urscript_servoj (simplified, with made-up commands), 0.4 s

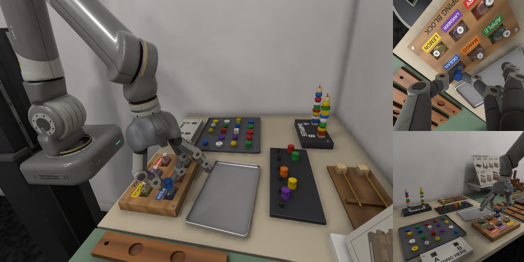R joints -3 4 -26 128 -7 54 -82, 430 -132 76, 6 4 -100, 77 64 7, 12, tips 0 -20 175, 30 101 174, 0 16 177, -30 99 174. Torso joints 610. Base. Camera 606 -521 391, -20 88 -43, 98 17 -11
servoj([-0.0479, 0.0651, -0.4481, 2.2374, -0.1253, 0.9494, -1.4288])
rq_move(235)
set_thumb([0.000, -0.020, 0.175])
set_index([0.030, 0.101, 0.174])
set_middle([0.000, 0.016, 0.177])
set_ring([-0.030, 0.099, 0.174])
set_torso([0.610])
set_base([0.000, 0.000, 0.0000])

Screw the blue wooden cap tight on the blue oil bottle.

servoj([-0.0851, 0.0460, -0.4572, 2.2615, -0.1692, 0.9043, -0.6867])
rq_move(255)
set_thumb([0.000, 0.004, 0.164])
set_index([0.030, 0.099, 0.175])
set_middle([0.000, -0.021, 0.157])
set_ring([-0.030, 0.094, 0.176])
set_base([0.000, 0.000, 0.0003])
